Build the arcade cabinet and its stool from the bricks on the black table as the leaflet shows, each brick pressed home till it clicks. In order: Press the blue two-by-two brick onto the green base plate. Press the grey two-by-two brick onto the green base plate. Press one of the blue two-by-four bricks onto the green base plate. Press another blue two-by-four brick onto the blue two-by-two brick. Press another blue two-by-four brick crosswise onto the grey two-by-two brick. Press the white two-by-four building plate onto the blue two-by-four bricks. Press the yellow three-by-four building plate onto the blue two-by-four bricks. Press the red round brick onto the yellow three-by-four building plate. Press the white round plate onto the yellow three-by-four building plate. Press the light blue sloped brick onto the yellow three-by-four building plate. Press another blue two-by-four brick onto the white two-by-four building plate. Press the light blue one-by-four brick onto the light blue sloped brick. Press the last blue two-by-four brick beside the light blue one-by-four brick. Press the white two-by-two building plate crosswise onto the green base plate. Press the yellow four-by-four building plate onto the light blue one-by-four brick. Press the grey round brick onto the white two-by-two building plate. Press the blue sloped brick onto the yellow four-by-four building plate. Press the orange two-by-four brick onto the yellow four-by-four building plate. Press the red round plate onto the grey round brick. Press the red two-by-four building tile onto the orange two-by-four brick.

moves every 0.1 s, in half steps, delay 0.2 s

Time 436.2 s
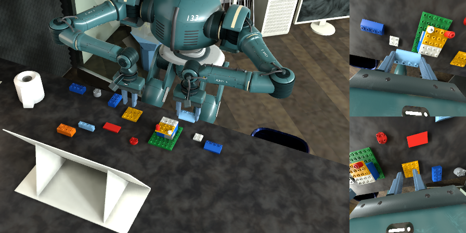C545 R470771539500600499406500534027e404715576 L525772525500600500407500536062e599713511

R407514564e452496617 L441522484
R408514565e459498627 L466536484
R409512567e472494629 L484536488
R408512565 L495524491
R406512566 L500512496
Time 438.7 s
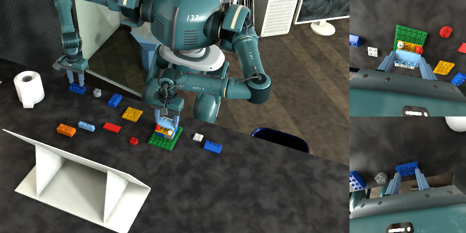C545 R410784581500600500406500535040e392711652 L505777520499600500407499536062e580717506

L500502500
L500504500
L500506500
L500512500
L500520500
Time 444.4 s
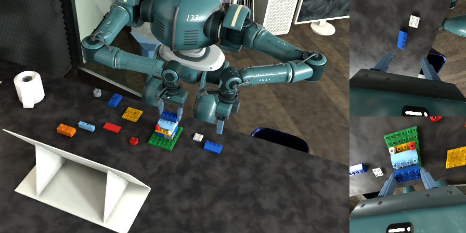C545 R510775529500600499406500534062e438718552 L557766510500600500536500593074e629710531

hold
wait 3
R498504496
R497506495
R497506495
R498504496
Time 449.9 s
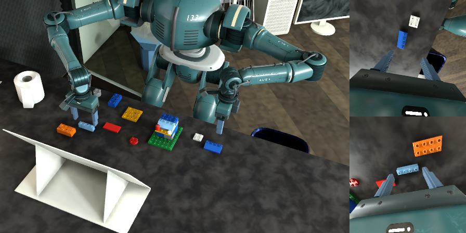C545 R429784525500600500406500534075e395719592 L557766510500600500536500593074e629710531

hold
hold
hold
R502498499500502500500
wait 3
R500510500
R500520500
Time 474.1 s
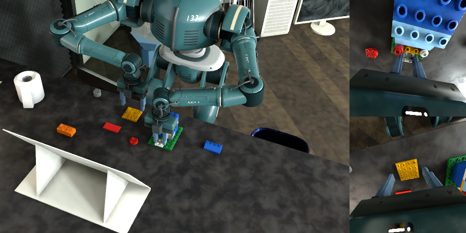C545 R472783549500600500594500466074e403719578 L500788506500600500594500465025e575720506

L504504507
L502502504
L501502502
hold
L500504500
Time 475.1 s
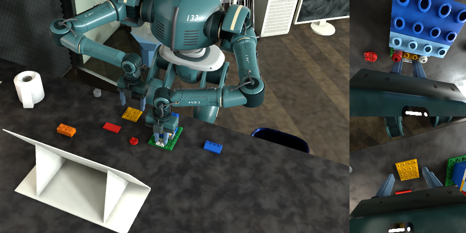C545 R472783549499600499594500466074e403719578 L501789508500600500594500465025e576721507

R500526500 L500518500
R499532498 L500516500
R499528498 L500508500
R500518500 L500500500
R500508500 L500498500
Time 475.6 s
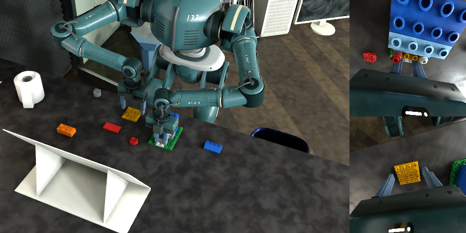C545 R472788549500600499594500466074e404722578 L501790508499600500594500465025e575722507

hold
R500500500
hold
R500500500500502500460 L500498500503500501518
R500500500500500500460
R500500500500500500460 L500500500500498500500
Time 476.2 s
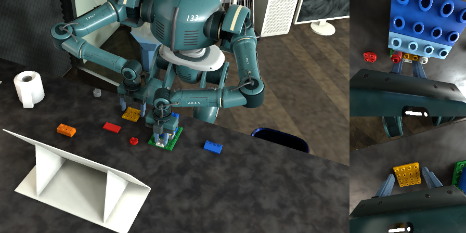C545 R472791549500600500594500466074e404723578 L501790508500600500594500465025e576722507

R500500500500500500460
R500500500500500500490
R500500500500500500490
R500500500500500500490
hold
R500498500 L500496500
R500486500 L500484496
R502472499 L498468492
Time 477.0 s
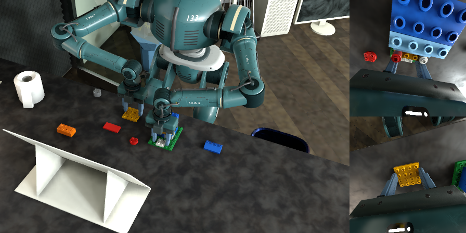C545 R472791549500600500594500466056e404723578 L501790508499600500594501465043e576722507

R504452498499500498500 L501448488
R509436495 L508432485
R522422486 L532422483e534458500
R539416475 L557422483e556456504
R557424462 L584442487500502500500e583468510
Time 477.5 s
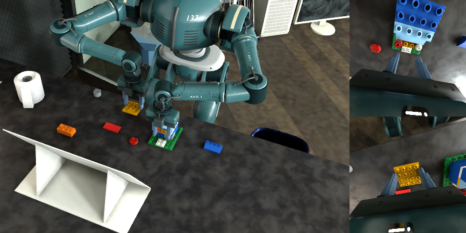C545 R474779548500600499594499466056e403718578 L502777505499600500594501465043e577717506

R571440455 L603466492
R581456447502498499500 L612484497
R584470446 L611494499
R583480444 L609498500
R576488448498500501500 L605498500
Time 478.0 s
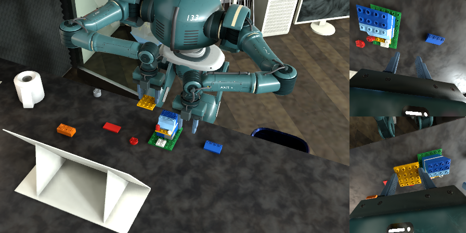C545 R491763537500600500594500466056e417709563 L527766503499600499594501465043e600710511

R563504457 L591498501501502497500
R548520467 L572500500
R526528481 L552502499
R510528493 L534504500500500500500
R501518497 L518502499
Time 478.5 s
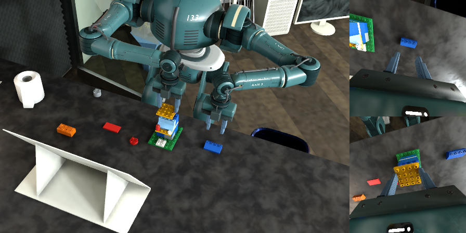C545 R508763526499600500594501466056e437709552 L551766503500600500593500464043e622711525

hold
R498500501 L500500500
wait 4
R498500501
hold
hold
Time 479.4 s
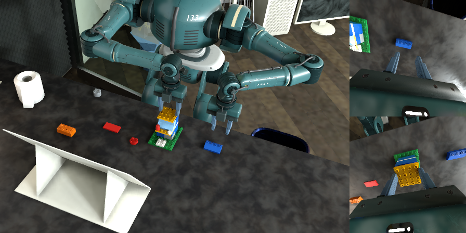C545 R509766526499600499594500466056e438711552 L554766503500600500593500464043e626711528

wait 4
R499504498
R499508498500498500500
hold
R500504500
hold
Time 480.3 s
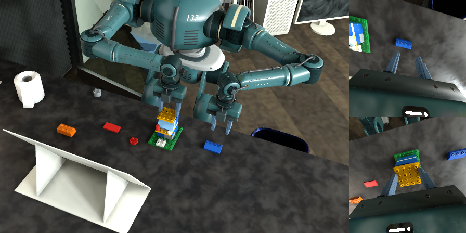C545 R508767526499600500594500467056e438711552 L554766503500600500593500464043e626711528

R500502500
R500502500
R500506500
R500514500
R500524500
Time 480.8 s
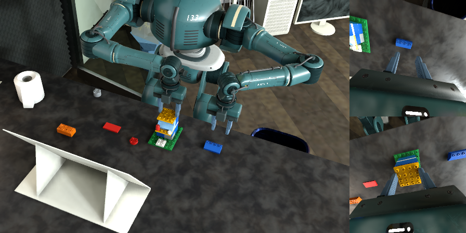C545 R508768526499600500594500467056e438711552 L554766503500600500593500464043e626711528

R500534500
R500542500
R500538500
R500532500
R500516500
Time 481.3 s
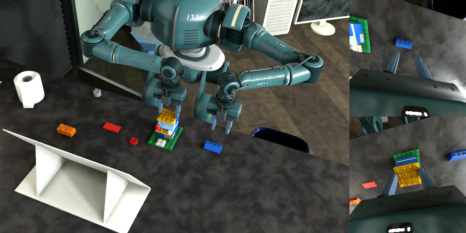C545 R508769526499600499594500467056e438712552 L554766503500600499593500464043e626711528

R500500500
R500496500
hold
hold
hold
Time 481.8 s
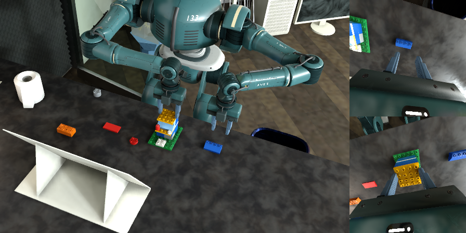C545 R508769526499600500594500467056e438712552 L554766503500600500593500464043e626711528

R500498500500500500519 L496510502500500500533
L495524503
R500498500 L490542503e491504491
R500496500 L488554504
R498486501 L487558505
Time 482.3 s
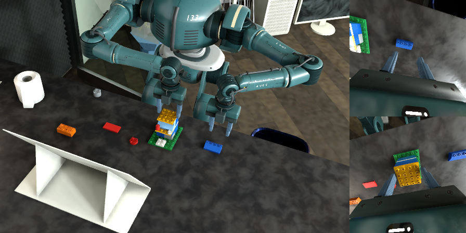C545 R508769526499600500594500467070e438712552 L554769503500600500593500464057e625712528

R493474504500502500500 L489556506
R475470516500508500500 L491542505
R454474532500518500500 L495530503
R433488545500530500500 L498516501
R420502554500540500500
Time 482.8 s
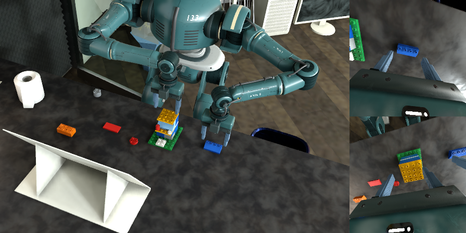C545 R505763528499600500593500463075e435710553 L551783504500600500593500464076e622715525

R411512559500550500500
R410516560502556499500
R411520559503560501500e419504573
R412520561503564501500e423504580
R410518560501566502500e427506592
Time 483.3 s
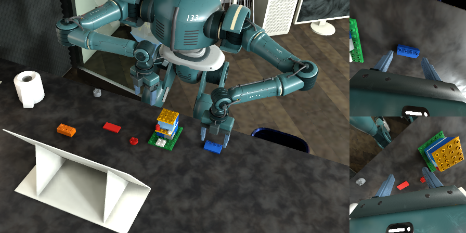C545 R485764541500600499573499432075e413710566 L551784505500600500593500464076e622716525

R410520560500566500500e431506601
R410518560500564500500
R410518560503562501500
R411520562503560501500
R411520559500556500500
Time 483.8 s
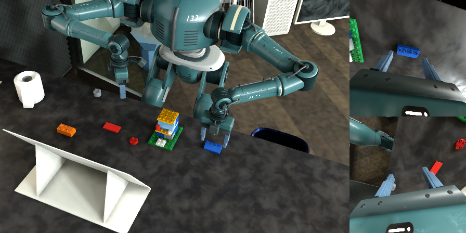C545 R458769558500600499516499401075e394711592 L551784505500600500593500464076e622716525

R415524557500548500500
R422528553501538502500
R437536543501528502500
R455540531501518502500
R475538516501510502500
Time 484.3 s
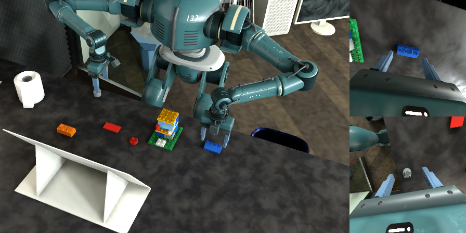C545 R437776573500600499472500404075e387713627 L551784505500600500593500464076e622716525

R489530506
R498518501500500500500
hold
hold
hold
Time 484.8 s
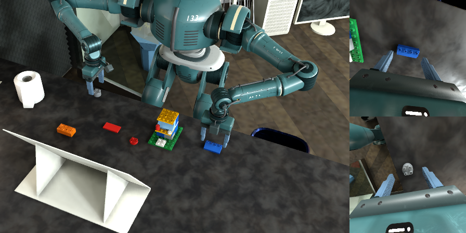C545 R432783575500600500466500406075e388715635 L551784505500600500593500464076e622716525

R500508500500500500469
R500516500
R500524500
R500528500
R500524500
R500518500
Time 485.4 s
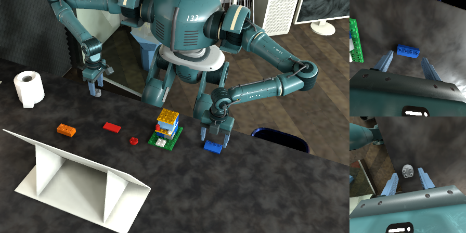C545 R432787575500600500466500406049e388715635 L551784505500600500593500464076e622716525

hold
hold
hold
R500500500500500500460
R500500500500500500460
R500500500500500500460
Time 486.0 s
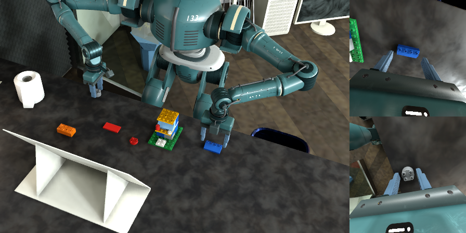C545 R432790575500600500466500406044e388716634 L551784505500600500593500464076e622716525

R500500500500500500465
hold
hold
R505496493
R514490483500504500500
R525484471500510500500e496500454
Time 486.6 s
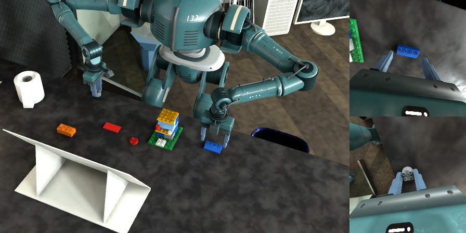C545 R432790575500600500466500406030e388716634 L551784505500600500593500464076e622716525

R538480457500516500500e498500428
R552478440500524500500
R563474427500534500500
R571470421499542498500
R574470417499548498500
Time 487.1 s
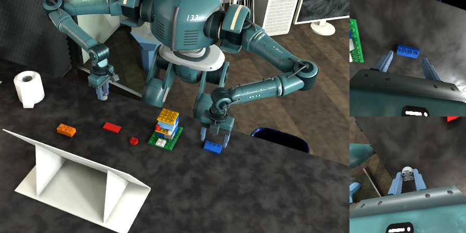C545 R442785564500600500452500412030e388717619 L551784505500600500593500464076e622716525

R574470417499554498500e540498385
R572470418498556501500
R570470419498558501500
R570470419499560498500
R572470418499560498500
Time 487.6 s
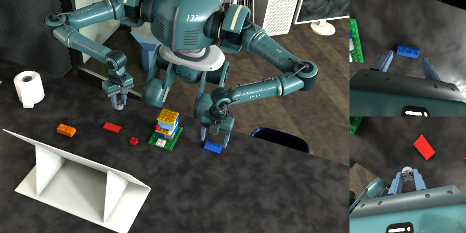C545 R459778545500600500420500439030e397718587 L551784505500600500593500464076e622716525

R572470418500558500500
R572470418500556500500
R570472419497554499500
R571476421497550499500
R574482422500546500500
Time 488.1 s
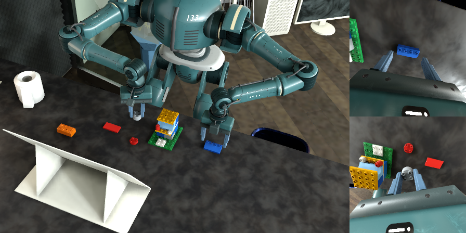C545 R481770521500600500400500494030e416717565 L551784505500600500593500464076e622716525

R570508433500540500500
R563544452498534501500
R547566477497524499500
R526570497
R509562509
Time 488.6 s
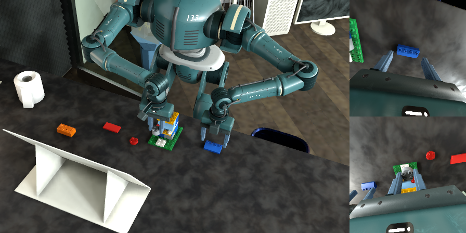C545 R499772505499600500405500532030e438717552 L551784505500600500593500464076e622716525

R506546511
R502528508
hold
hold
hold
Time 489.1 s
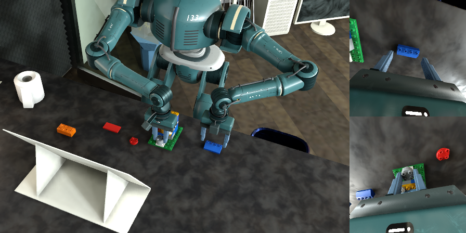C545 R502784506500600499406501534030e441724552 L551784505500600500593500464076e622716525

R500500500501500502500
hold
hold
hold
R502502504
R504504507
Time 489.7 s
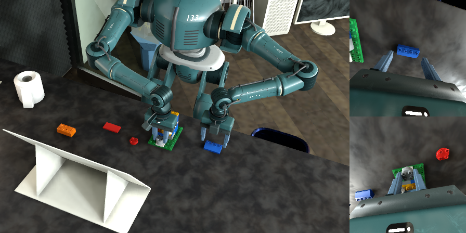C545 R502784506500600499406500534030e442724552 L551784505500600500593500464076e622716525

R503506510
R502506508
R501504506
R500502504
R501502502
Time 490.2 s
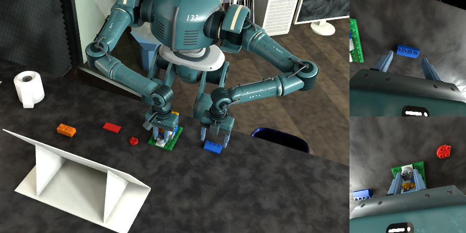C545 R502785508500600499406500534030e441724552 L551784505500600500593500464076e622716525

R500504500
R500504500
R500506500
R500510500
R500514500 L500502500
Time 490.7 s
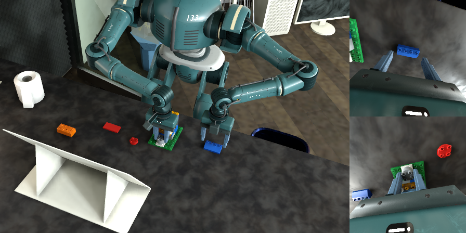C545 R503786509500600499406500534030e441725552 L551784505500600500593500464076e622716525

R500518500 L500510500
R500522500 L499520498
L499526498
R500516500 L500530500
R500510500 L500528500
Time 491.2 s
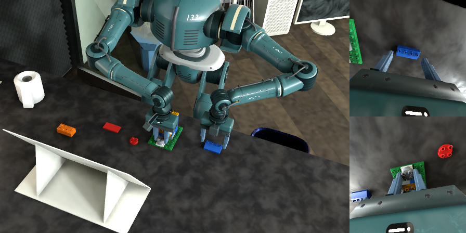C545 R503787509500600499406500534030e441725552 L551786505500600499593500464076e622716525

R500504500 L499520498
L499510498
hold
hold
R500504500500502500540 L502500499500500500460
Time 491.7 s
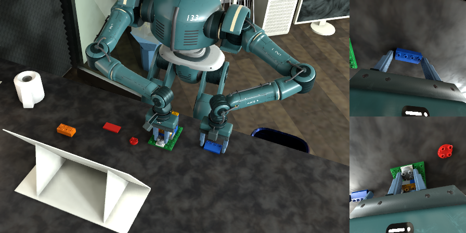C545 R503787509500600499406500534030e441725552 L550792505500600500593500464076e621718524

R500504500500502500540 L500500500500500500460
R500502500500500500540 L500500500500500500460
R500498500500500500532 L500500500500500500460
L500500500500500500490
L500500500500500500490
